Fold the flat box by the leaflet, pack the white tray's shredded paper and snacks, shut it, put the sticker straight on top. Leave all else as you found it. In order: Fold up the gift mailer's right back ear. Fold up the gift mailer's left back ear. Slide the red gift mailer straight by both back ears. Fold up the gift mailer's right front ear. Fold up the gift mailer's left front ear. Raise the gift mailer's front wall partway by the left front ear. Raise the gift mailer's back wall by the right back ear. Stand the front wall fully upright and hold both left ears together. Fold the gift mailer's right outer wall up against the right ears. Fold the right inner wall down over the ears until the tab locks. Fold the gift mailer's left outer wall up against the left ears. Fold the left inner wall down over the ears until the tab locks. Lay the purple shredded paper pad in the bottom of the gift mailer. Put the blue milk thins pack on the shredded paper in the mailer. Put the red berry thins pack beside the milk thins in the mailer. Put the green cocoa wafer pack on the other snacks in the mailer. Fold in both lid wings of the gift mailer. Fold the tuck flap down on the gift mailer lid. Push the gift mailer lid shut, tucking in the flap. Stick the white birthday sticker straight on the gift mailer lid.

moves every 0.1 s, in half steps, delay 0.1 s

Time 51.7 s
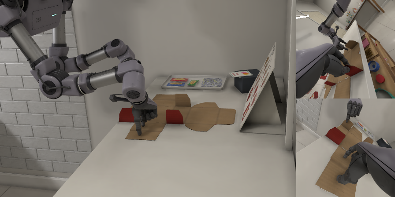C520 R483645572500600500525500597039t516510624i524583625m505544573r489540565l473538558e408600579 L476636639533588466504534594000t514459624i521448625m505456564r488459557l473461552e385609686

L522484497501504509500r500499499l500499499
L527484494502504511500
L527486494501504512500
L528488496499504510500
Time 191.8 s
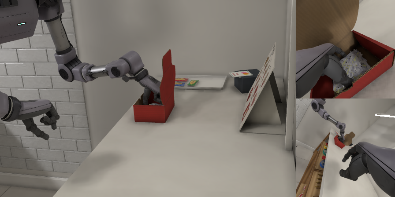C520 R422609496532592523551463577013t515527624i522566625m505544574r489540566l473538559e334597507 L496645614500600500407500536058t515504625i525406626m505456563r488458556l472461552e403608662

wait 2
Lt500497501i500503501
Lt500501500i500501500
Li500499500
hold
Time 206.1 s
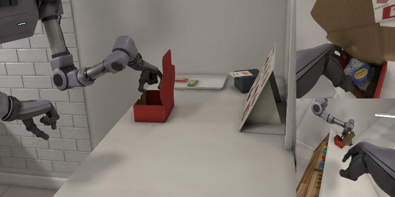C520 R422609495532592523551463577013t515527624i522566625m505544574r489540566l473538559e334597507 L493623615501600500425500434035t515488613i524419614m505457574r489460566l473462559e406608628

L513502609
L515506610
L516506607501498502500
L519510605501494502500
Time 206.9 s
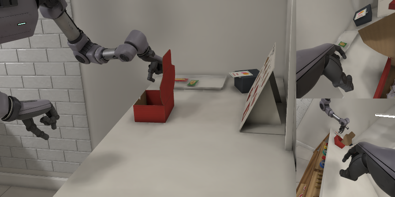C520 R422609496532592523551463577013t515527624i522566625m505544574r489540566l473538559e334597507 L502627660500600500431500428035t515488613i524419614m505457574r489460566l473462559e418595687

L540526596500480500500
L541522598502478499500
L540518600502476499500
L541514598499476498500
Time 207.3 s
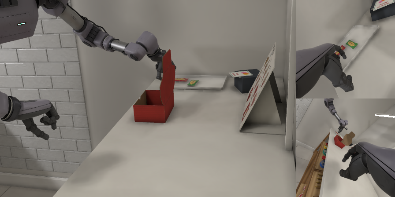C520 R422609496532592523551463577013t515527624i522566625m505544574r489540566l473538559e334597507 L510632681500600500442500418035t515488613i524419614m505457574r489460566l473462559e425580703

L541510598499478498500
L541506598502478499500
L542502599502478499500
L542500599502478499500
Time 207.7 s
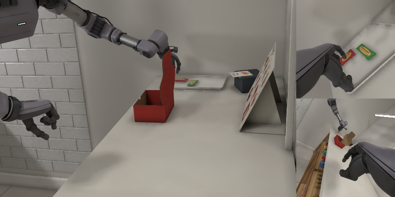C520 R422609496532592523551463577013t515527624i522566625m505544574r489540566l473538559e334597507 L519634702500600500457500410035t515488613i524419614m505457574r489460566l473462559e431570707

L539498594502478499500
L524500558500486500500
hold
hold
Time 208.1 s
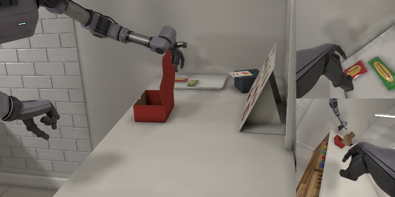C520 R422609496532592523551463577013t515527624i522566625m505544574r489540566l473538559e334597507 L526634718500600499469499405035t515488613i524419614m505457574r489460566l473462559e436570703

L498502497503500501500
hold
L500500500
L500506500t500499500i500501500
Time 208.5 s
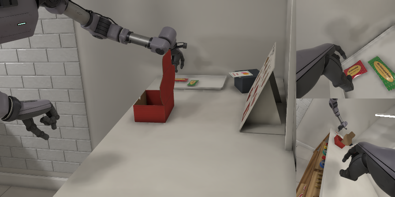C520 R422609495532592523551463577013t515527624i522566625m505544574r489540566l473538559e334597507 L526634717500600500469500405035t515488613i524419614m505457574r489460566l473462559e436571703

L501538502500504500500t500499499i500501499
L501570502500506500500
L499562498
L499534498
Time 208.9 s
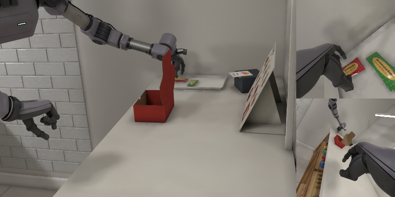C520 R422609495532592523551463577013t515527624i522566625m505544574r489540566l473538559e334598507 L526644718499600500466500406034t515487612i524420613m505457574r489460566l473462559e436577698

L501520502
L501518502
L499512498
hold
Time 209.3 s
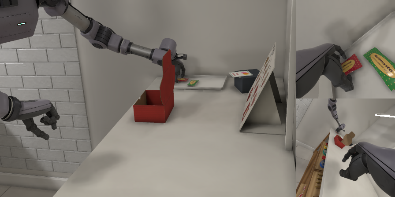C520 R422609496532592523551463577013t515527624i522566625m505544574r489540566l473538559e334598507 L526648718500600500466500406034t515487612i524420613m505457574r489460566l473462559e436581694

hold
hold
L500504500t501498498i500502498
L500506500t501495497i500505497
L499508498t500495497
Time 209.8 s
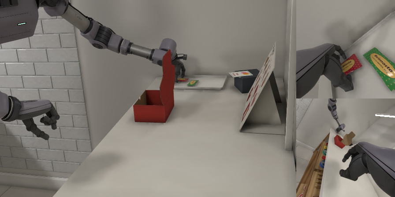C520 R422609496532592523551463577013t515527624i522566625m505544574r489540566l473538559e334597507 L526648718500600500466500406032t515486611i524421612m505457574r489460566l473462559e436581693

L499506498t500499499i500501499
Lt500499501i500502500r500500499
Lt500498501i500503500m500500497r500500497l500500498
L497496499t501497500i500503499
L497490499m500500497r500500497l500500497
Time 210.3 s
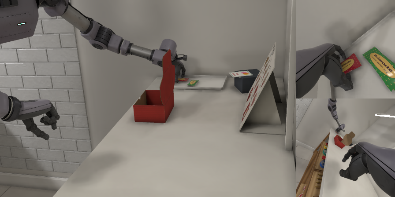C520 R422609496532592523551463577013t515527624i522566625m505544574r489540566l473538559e334597507 L526649718500600500466500406029t515484609i524423610m505457573r489460565l473462559e437581693

L500482500m500500497r500500497
L500478500t500497499i500503500m500500497l500500498
L500470500m500500497r500499498l500499498
L500464500m500500497
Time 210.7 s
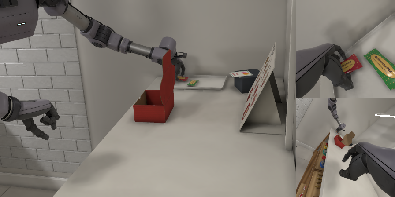C520 R422609495532592523551463577013t515527624i522566625m505544574r489540566l473538559e334598507 L526645718500600500466500406028t516483609i524424609m505456569r489460561l473462556e436579696

L501458502i500503499r500499499
L501460502t501495499i500505499r500499499l500499499
L500474500
hold
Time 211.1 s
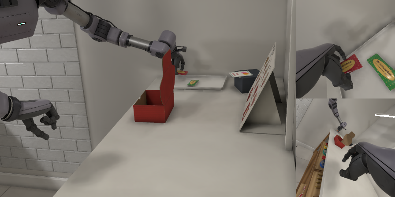C520 R422609496532592523551463577013t515527624i522566625m505544574r489540566l473538559e334597507 L526637718500600501466500406027t515483609i524424610m505456566r488459559l473461554e436573701

hold
hold
L485498462500508500500
L468494423500516500500
